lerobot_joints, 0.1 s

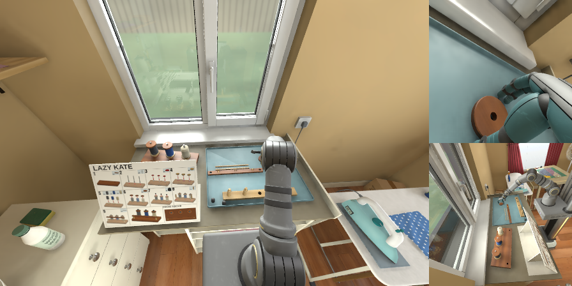R joints 9 49 -14 89 14 7 1, 586 -192 20, 0 0 -100, 87 -50 0, 67, tips 13 -1 105, 18 79 105, 3 79 106. Torso joints 589. Base. Camera 22 153 717, 72 -5 -69, -6 -100 0
{"j1.pos": 9.0, "j2.pos": 48.9, "j3.pos": -13.9, "j4.pos": 89.1, "j5.pos": 14.3, "j6.pos": 6.8, "j7.pos": 1.3, "grip.pos": 83, "thumb_x.pos": 13.1, "thumb_y.pos": -0.6, "thumb_z.pos": 104.5, "index_x.pos": 18.0, "index_y.pos": 78.7, "index_z.pos": 105.5, "middle_x.pos": 3.2, "middle_y.pos": 79.0, "middle_z.pos": 105.5, "t1.pos": 588.8, "forward.pos": 0.0, "left.pos": 0.0, "turn_left.pos": 0.0}

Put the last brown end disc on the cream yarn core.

{"j1.pos": 9.2, "j2.pos": 49.5, "j3.pos": -13.6, "j4.pos": 88.9, "j5.pos": 14.4, "j6.pos": 6.3, "j7.pos": 1.3, "grip.pos": 83, "thumb_x.pos": 13.2, "thumb_y.pos": -0.5, "thumb_z.pos": 104.5, "index_x.pos": 17.9, "index_y.pos": 78.1, "index_z.pos": 105.4, "middle_x.pos": 3.2, "middle_y.pos": 79.0, "middle_z.pos": 105.5, "t1.pos": 588.8, "forward.pos": 0.0, "left.pos": 0.0, "turn_left.pos": 0.0}
